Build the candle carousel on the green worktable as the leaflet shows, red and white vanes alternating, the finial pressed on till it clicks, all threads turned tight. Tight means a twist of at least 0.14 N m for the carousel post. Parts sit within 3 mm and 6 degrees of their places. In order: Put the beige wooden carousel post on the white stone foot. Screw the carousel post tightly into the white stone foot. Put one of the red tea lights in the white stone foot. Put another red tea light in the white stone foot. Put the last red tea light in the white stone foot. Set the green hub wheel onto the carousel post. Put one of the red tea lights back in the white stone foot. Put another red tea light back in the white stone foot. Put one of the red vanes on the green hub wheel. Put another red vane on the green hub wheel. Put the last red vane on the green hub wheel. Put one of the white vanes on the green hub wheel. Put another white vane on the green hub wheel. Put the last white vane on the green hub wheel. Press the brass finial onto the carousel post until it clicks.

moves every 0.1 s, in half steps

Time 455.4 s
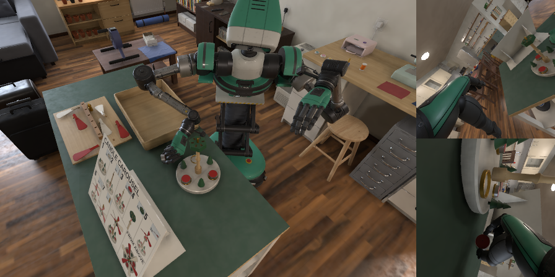C547 R457699403420558484519500402020t515522624i516570626m507545563r490542557l478541551e427653487 L583631386492591458570535562096t515512623i521394624m504394625r487393622l472396602e647663446

R513478501497514478500
R515484501494516475500
R515486501493518471500
R517488502494520468500
R517490502494522468500e499488494
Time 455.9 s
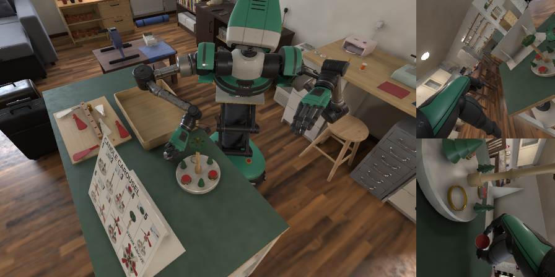C547 R461696403435575492503492400020t515522624i516570626m507545563r490542556l478541551e428652486 L583631386492591458570535562096t515512623i521394624m504394625r487393622l472396602e647663446

R515490503493520471500
R515488503493520471500
R515490504492520469500
R515490503492520469500
R517490502491520469500
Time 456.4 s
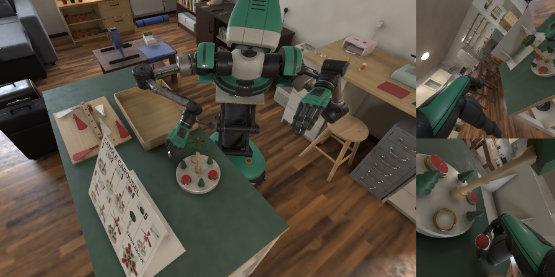C547 R467694404458591497480488403020t515522624i516570626m507545563r490542556l478541551e427650486 L583631386492591458570535562096t515512623i521394624m504394625r487393622l472396602e647663446

R517490502489520472500
R517490502489520472500
R517490502489520470500
R515492503489520470500
R515492503489520472500
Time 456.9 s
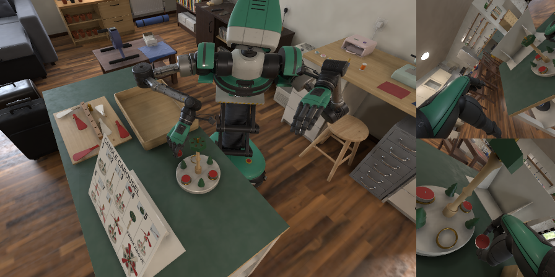C547 R472692404484598492458486410020t515522624i516570626m507545563r490542556l478541551e427649488 L583631386492591458570535562096t515512623i521394624m504394625r487393622l472396602e647663446

R517492504487520472500
R519492504487520472500
R521494503487518472500
R521496503485518471500
R523498503485520471500
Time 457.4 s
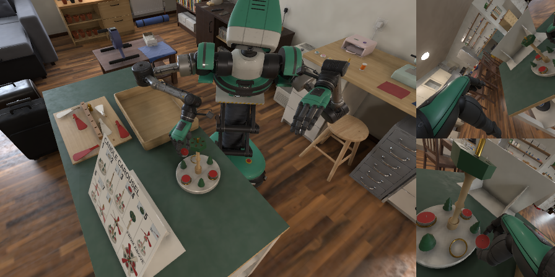C547 R479690405508598481439489421020t515522624i516570626m507545563r490542556l478541551e426649490 L583631386492591458570535562096t515512623i521394624m504394625r487393622l472396602e647663446

R525500502483520473500
R527502502483518473500
R526502504485518473500
R525504502485518473500
R523506501486516477500
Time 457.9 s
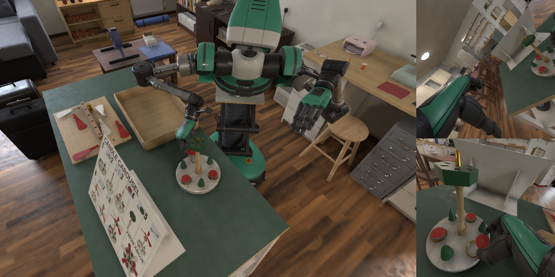C547 R486690404527589463424496435020t515522624i516570626m507545563r490542556l478541551e426650491 L583631386492591458570535562096t515512623i521394624m504394625r487393622l472396602e647663446

R518512498489512482500
R516516496493508487500
R509516496
R503512495498502499500t502512498i501488497r499501499
R500506498
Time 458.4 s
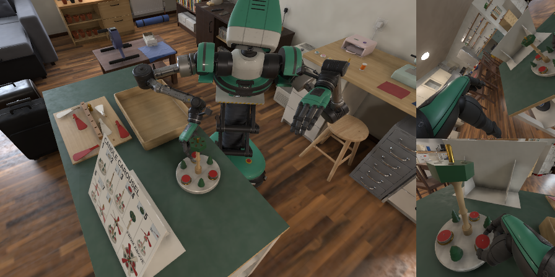C547 R490694403533584456419500441020t516522624i516570626m507545563r490542556l478541551e426653490 L583631386492591458570535562096t515512623i521394624m504394625r487393622l472396602e647663446

hold
hold
hold
R500500500
R500502500
R500506500502500501500
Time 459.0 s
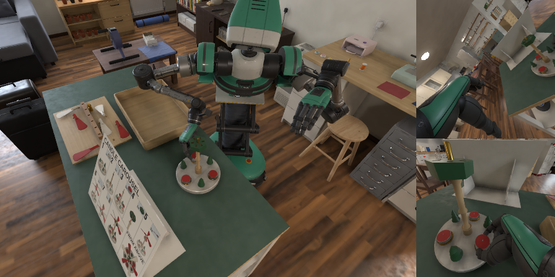C547 R490695403532584456419500441020t516522624i515569625m507545563r489543556l478541551e426653490 L583631386492591458570535562096t515512623i521394624m504394625r487393622l472396602e647663446

R500508500e502496493
R500508500502500501500
R500508500
R500510502
R500508502
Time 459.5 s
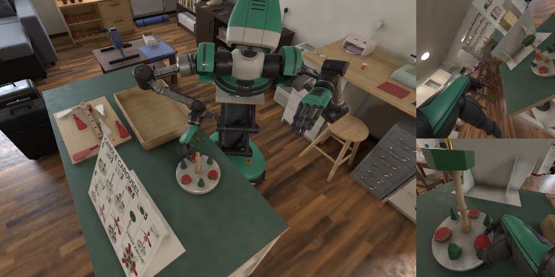C547 R490697403532585457419500441020t516522624i515569625m507545563r489543556l478541551e427653489 L583631386492591458570535562096t515512623i521394624m504394625r487393622l472396602e647663446

R500508500
R500506500
hold
R500502502
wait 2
Rt500506499i501494499
Rt499500500i500499500
Rt500499500i500501500
Rt500498500i500501500
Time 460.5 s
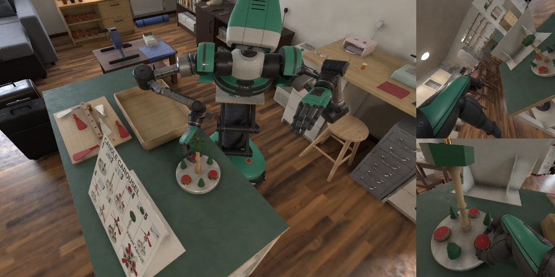C547 R490698403532585457419500441023t516520625i516571626m507545563r489543556l478541551e427653489 L583631386492591458570535562096t515512623i521394624m504394625r487393622l472396602e647663446

Rt500498500i500502500
Rt500497500i500503500
R500500500t500495500i500508500m500499504r500499504l500499502
Rt499497500i499508500m500498507l501498505
Ri499504500m500498507r501497504l500499504
Ri499500500m500500506r500499505
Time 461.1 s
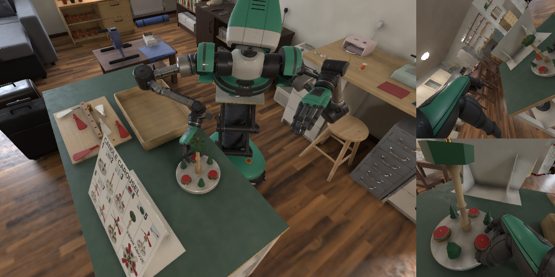C547 R490699403532585457419500441031t516515625i515579626m507543569r490541560l478540555e427653489 L583631386492591458570535562096t515512623i521394624m504394625r487393622l472396602e647663446

Ri500498500m500501504r500499505l500500502
Rm500501503r500501503
Rr500500502l501500502
hold
Rr500500501l500500502
R500496502
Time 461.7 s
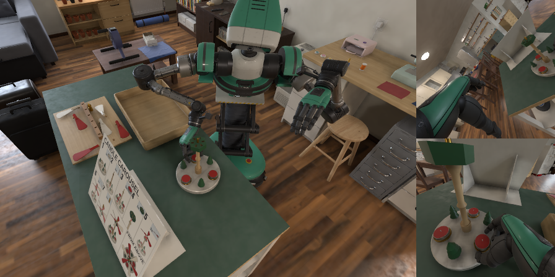C547 R490699403532585457419500441030t515515625i515578626m507544574r490540566l478540559e427653489 L583631386492591458570535562096t515512623i521394624m504394625r487393622l472396602e647663446

R499492502l500499501
R493484506
R486476512500498502500
R474470512503492503500l501500500
R460468512503486505500
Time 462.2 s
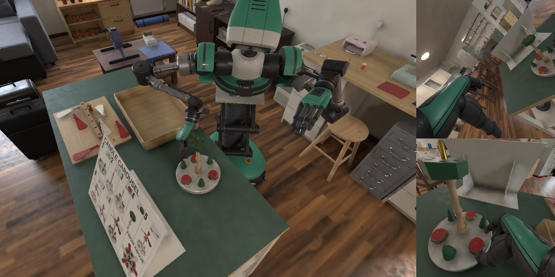C547 R485693405532586459422499438030t515515625i515578626m507544574r490540566l479539559e425650494 L583631386492591458570535562096t515512623i521394624m504394625r487393622l472396602e647663446

R441468510506480509500
R424474510509472510500
R415476506509466512500t499506500i500494500
R413476505510466514500t499512500i500488500
R413478505510466516500t500506500i500494500
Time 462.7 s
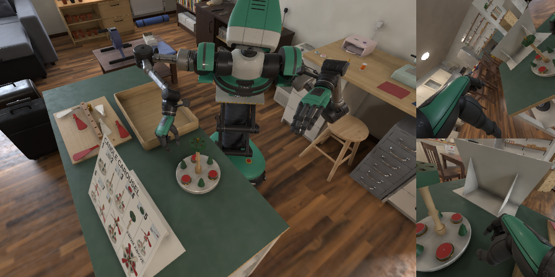C547 R464686408531592475442497419018t515523625i515569626m507544574r490540566l479539559e424640514 L583631386492591458570535562096t515512623i521394624m504394625r487393622l472396602e647663446

R411482507510464516500t501506499i501493499m500500499r500500499
R411484507510464514500t500502500i500497500m500500501r500500501
R413486507508466517500t500501500i500498500m500500501r500500501e503498520
R416492508506466517500t500505499i500494499m500500499r500500499l500500499
R416496508506464517500t500501500i500498500m499500500r500500499l500500501
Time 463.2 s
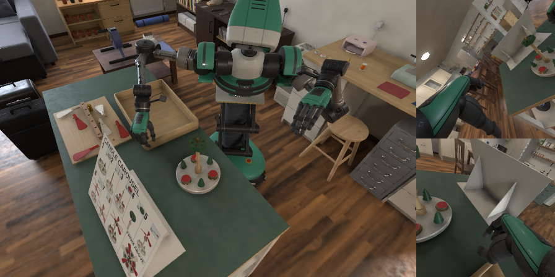C547 R440683411522597491472498404010t515528624i515563625m507544573r490540566l479539559e425637522 L583631386492591458570535562096t515512623i521394624m504394625r487393622l472396602e647663446

R414500511507464519500t500504499i500495499m500500499l500500499
R416498508507464519500t500500501i500502500m500500501r500500501l500500501
R416498508505464519500
R416500510505464519500t500499500
R418504510505466519500
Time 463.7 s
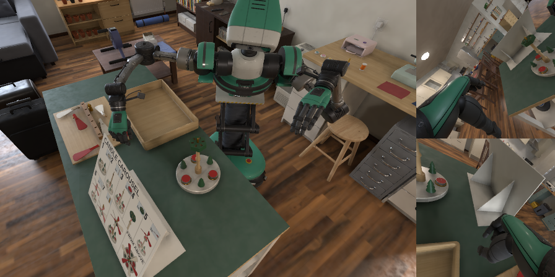C547 R416683413507600501505501400011t515528624i516564625m506544574r490540566l478539560e424638520 L583631386492591458570535562096t515512623i521394624m504394625r487393622l472396602e647663446

R417506508502466518500
R417510508502464518500
R419512507503464520500
R419514507501466520500
R419516507500466518500
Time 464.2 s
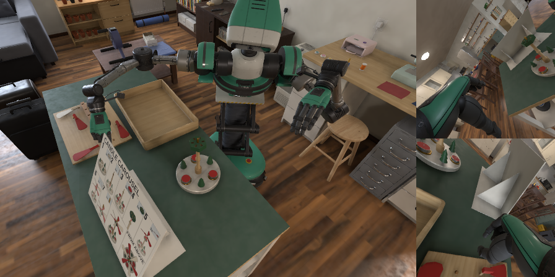C547 R393686415489599502536506407011t515528624i516565625m506544574r490540566l478539560e423641511 L583631386492591458570535562096t515512623i521394624m504394625r487393622l472396602e647663446

R421516507502466518500
R423518506502468518500
R434520506502472516500
R450522504501480512500
R468520504500488508500
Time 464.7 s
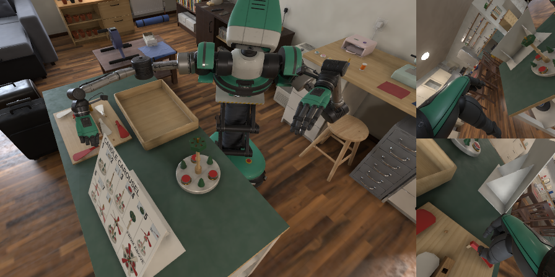C547 R375692417476597499557513419011t515528624i516565625m506544574r490540566l478539560e424645497 L583631386492591458570535562096t515512623i521394624m504394625r487393622l472396602e647663446

R482516502501494504500
R494512501500498502500
R498504500
hold
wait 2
R498506500
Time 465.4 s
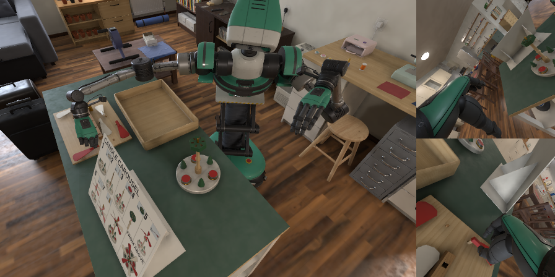C547 R373694417475597498558514420011t515528624i516565625m506544574r490540566l478539560e425646495 L583631386492591458570535562096t515512623i521394624m504394625r487393622l472396602e647663446

R498514499500500502500
R496522499
R494524499
R494520499
R496514499
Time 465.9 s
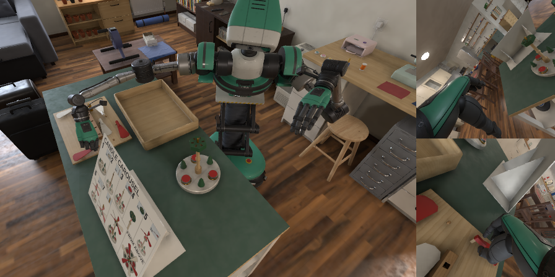C547 R372699417474597499558514420011t515528624i516565625m506544574r490540566l478539560e425647494 L583631386492591458570535562096t515512623i521394624m504394625r487393622l472396602e647663446

R498506500
hold
hold
Rt500502500i500499500
Rt500505500i500497500
Ri500497500
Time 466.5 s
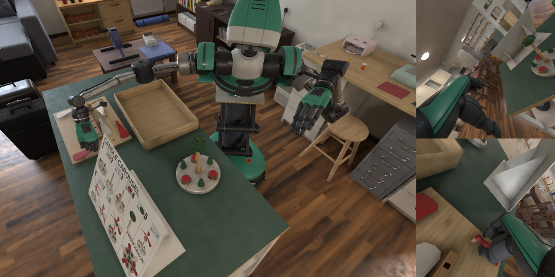C547 R372700417474597499558514420008t515530624i516563625m506544574r490540566l478539560e425647493 L583631386492591458570535562096t515512623i521394624m504394625r487393622l472396602e647663446

Rt500504500i500496500
Rt500503500i500496500
Rt500503500i500496500
Rt500503500i501496500
Rt500501499i500498499
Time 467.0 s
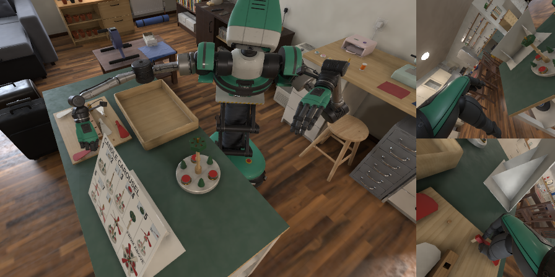C547 R372700417474597499558514420002t515534624i516559626m506544574r490540566l478539560e425647493 L583631386492591458570535562096t515512623i521394624m504394625r487393622l472396602e647663446

Rt500508497i501492497m500500498r500500498l500500498
Rt501514495i502487495m500500497r500500497l501500497
Rt502516495i503486495m500500497r500500497
Rm500500497r500500497l501501497
Rm500500497r500500497
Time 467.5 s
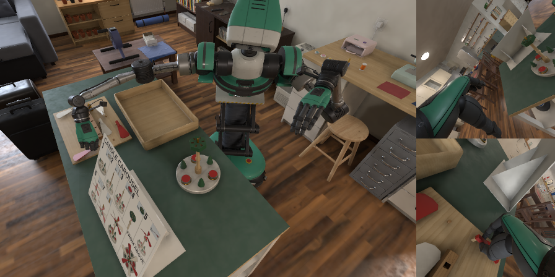C547 R372700417474597499558514420000t515537623i517557625m506544571r490540563l479539557e425647493 L583631386492591458570535562096t515512623i521394624m504394625r487393622l472396602e647663446

Ri501486494m500500497r500500497l500500498
Rm500500497r500500497l500500498
hold
Rm500500497r500501497l500501498
R500498500
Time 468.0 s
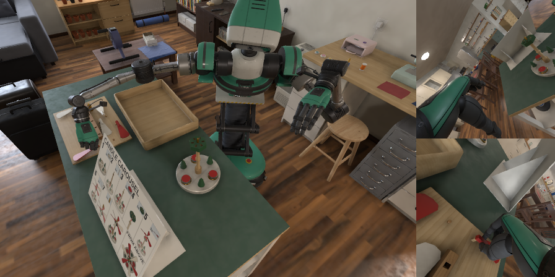C547 R372700417474597499558514420000t515536624i516556624m507544566r490540559l479540553e425647493 L583631386492591458570535562096t515512623i521394624m504394625r487393622l472396602e647663446

R500490500i502487495m500500497l500501498
R504480499498500500500r499501499
R512464497496500501500
R522450497492502502500m500501499r500501499l500501499
R537436493488502503500
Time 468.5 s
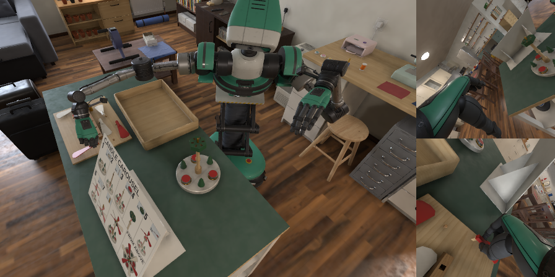C547 R374692416473596496557512419000t515536624i516556624m507544563r490542557l478542551e424645498 L583631386492591458570535562096t515512623i521394624m504394625r487393622l472396602e647663446

R549426490486502501500
R558420486482504502500
R566420484478506503500e498480560
R572422484478506501500e501488553
R572422484477504499500
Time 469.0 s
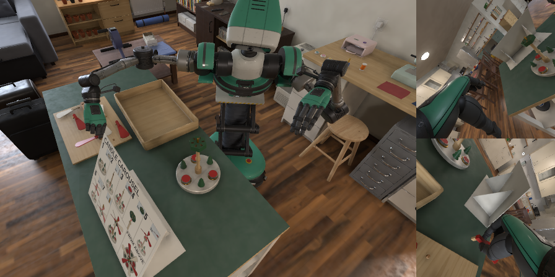C547 R391671411470593481553500415000t515536624i516556624m507545563r490542556l478542551e423640513 L583631386492591458570535562096t515512623i521394624m504394625r487393622l472396602e647663445

R572420483477504497500
R570420483481504496500
R570420483484504494500
R571422481486506493500
R573422478490506492500
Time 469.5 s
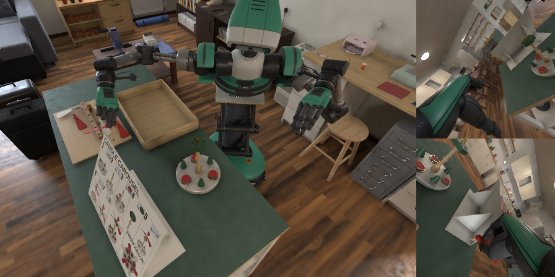C547 R410650406472590466549483415000t515536624i516556624m507545563r490542556l478542551e424638518 L583631386492591458570535562096t515512623i521394624m504394625r487393622l472396602e647663445

R573422478493508489500
R575432480493508489500
R581446478493508489500
R587462475493508487500
R592478473493508487500
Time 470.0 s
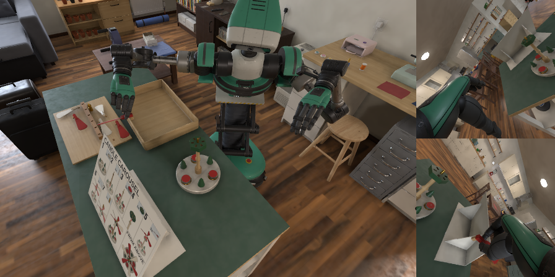C547 R432633399478590462540473413000t515536624i516556624m507545563r490542556l478542551e423639508 L583631386492591458570535562096t515512623i521394624m504394625r487393622l472396602e647663445

R596498473495510487500
R600510472497510488500
R602516471500512492500e503504446
R604518471502514493500e511502434
R604518471506516499500
